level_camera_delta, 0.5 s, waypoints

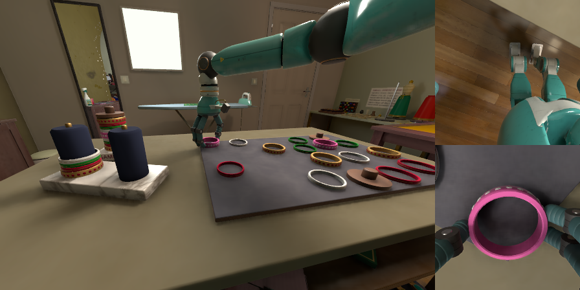R -29 160 488, -2 100 -1, -67 -2 -75, 64, tips 0 -41 145, 12 40 147, -12 40 147. L -274 -113 -8, 0 100 0, 83 0 56, 126, tips 0 75 145, 12 -74 147, -12 -74 147. Base. Head -34 20. Camera 191, 0 34 94, 100 0 0

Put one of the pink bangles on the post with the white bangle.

R431437449500500500485t500504500i500497500m500496500 L500500500 E501500
